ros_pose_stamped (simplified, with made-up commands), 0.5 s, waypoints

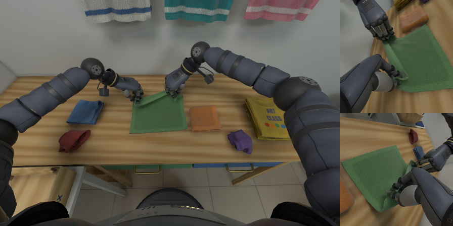R 579 -23 869, 21 0 -98, -44 90 -9, 0, tips 15 41 124, 23 53 126, 1 50 126, -13 51 123, -28 49 110. L 552 164 857, 0 -1 -100, -35 94 -1, 0, tips 13 -43 124, 22 -55 127, 4 -57 125, -13 -47 121, -27 -49 110. Base. Head 0 54. Camera 124 0 1355, 58 0 -81, 0 -100 0
right_pose: {position: {x: 0.5785, y: -0.0232, z: 0.8686}, orientation: {x: -0.227, y: 0.968, z: -0.022, w: 0.101}}
right_gripper: {position: 0.0000}
right_thumb: {thumb_x: 0.0152, thumb_y: 0.0408, thumb_z: 0.1241}
right_index: {index_x: 0.0226, index_y: 0.0534, index_z: 0.1264}
right_middle: {middle_x: 0.0014, middle_y: 0.0498, middle_z: 0.1264}
right_ring: {ring_x: -0.0135, ring_y: 0.0511, ring_z: 0.1228}
right_little: {little_x: -0.0276, little_y: 0.0491, little_z: 0.1096}
left_pose: {position: {x: 0.5521, y: 0.1637, z: 0.8566}, orientation: {x: 0.179, y: -0.984, z: 0.003, w: 0.000}}
left_gripper: {position: 0.0000}
left_thumb: {thumb_x: 0.0127, thumb_y: -0.0428, thumb_z: 0.1243}
left_index: {index_x: 0.0221, index_y: -0.0548, index_z: 0.1269}
left_middle: {middle_x: 0.0043, middle_y: -0.0567, middle_z: 0.1248}
left_ring: {ring_x: -0.0128, ring_y: -0.0471, ring_z: 0.1213}
left_little: {little_x: -0.0272, little_y: -0.0489, little_z: 0.1095}
base: {forward: 0.0000, left: 0.0000, turn_left: 0.000}
head: {pan: 0.001, tilt: 0.949}

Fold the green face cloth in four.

right_pose: {position: {x: 0.5328, y: -0.0263, z: 0.8659}, orientation: {x: -0.223, y: 0.965, z: -0.031, w: 0.131}}
right_thumb: {thumb_x: 0.0185, thumb_y: 0.0707, thumb_z: 0.1092}
right_index: {index_x: 0.0197, index_y: 0.0351, index_z: 0.1181}
right_middle: {middle_x: 0.0047, middle_y: 0.0395, middle_z: 0.1212}
right_ring: {ring_x: -0.0114, ring_y: 0.0437, ring_z: 0.1198}
right_little: {little_x: -0.0275, little_y: 0.0492, little_z: 0.1096}
left_pose: {position: {x: 0.5238, y: 0.1644, z: 0.8488}, orientation: {x: 0.162, y: -0.986, z: 0.001, w: -0.043}}
left_thumb: {thumb_x: 0.0185, thumb_y: -0.0723, thumb_z: 0.1096}
left_index: {index_x: 0.0188, index_y: -0.0321, index_z: 0.1172}
left_middle: {middle_x: 0.0045, middle_y: -0.0498, middle_z: 0.1220}
left_ring: {ring_x: -0.0128, ring_y: -0.0470, ring_z: 0.1213}
